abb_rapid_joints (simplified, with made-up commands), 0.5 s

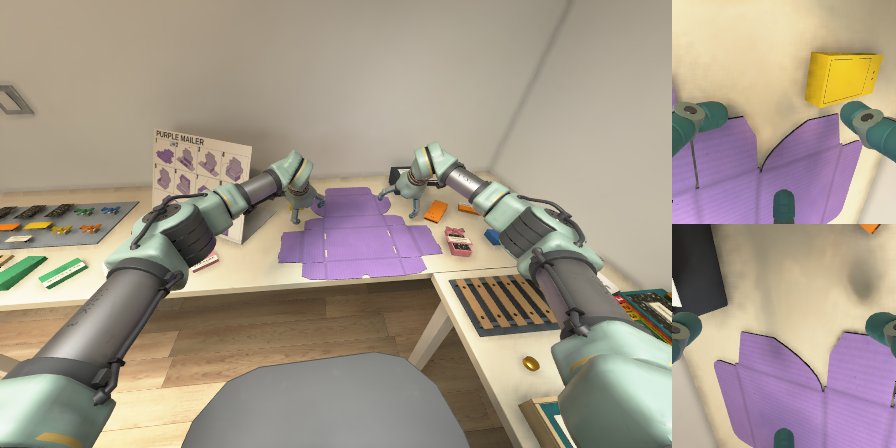R joints 78 35 -68 64 -145 83 41, 742 -320 67, 53 -2 -85, -66 61 -43, 125, tips 0 -71 147, 61 35 147, -61 35 147. L joints 84 5 -83 54 -146 82 61, 742 21 60, 53 -2 -85, 72 54 43, 89, tips 0 53 147, 45 -26 147, -45 -26 147. Torso joints 269. Base. Head -7 40. Camera 111 -12 514, 76 -9 -65, -12 -99 0
T_ROB_R: MoveAbsJ [77.6,35.4,-67.9,64.0,-145.1,82.9,41.1], v10, fine, tool0;
T_ROB_R: g_MoveTo 125.5;
T_ROB_R: Set_thumb [0.0,-70.9,146.6];
T_ROB_R: Set_index [61.2,35.3,146.9];
T_ROB_R: Set_middle [-61.2,35.3,146.9];
T_ROB_L: MoveAbsJ [84.3,4.6,-83.3,53.5,-146.1,82.4,61.2], v10, fine, tool0;
T_ROB_L: g_MoveTo 89.0;
T_ROB_L: Set_thumb [0.0,52.8,147.1];
T_ROB_L: Set_index [45.4,-26.2,146.7];
T_ROB_L: Set_middle [-45.4,-26.2,146.7];
Set_torso [269.1];
Set_base [0.0,0.0,0.0];
Set_head [-7.0,40.1];

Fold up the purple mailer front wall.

T_ROB_R: MoveAbsJ [74.7,35.7,-68.0,66.9,-146.8,81.5,44.7], v50, fine, tool0;
T_ROB_R: g_MoveTo 125.7;
T_ROB_R: Set_thumb [0.0,-71.0,147.2];
T_ROB_R: Set_index [61.5,35.6,146.8];
T_ROB_R: Set_middle [-61.4,35.6,146.8];
T_ROB_L: MoveAbsJ [82.7,4.4,-86.2,55.0,-145.9,79.9,65.5], v60, fine, tool0;
T_ROB_L: g_MoveTo 89.4;
T_ROB_L: Set_thumb [0.0,53.2,147.0];
T_ROB_L: Set_index [45.6,-26.5,146.7];
T_ROB_L: Set_middle [-45.6,-26.5,146.7];
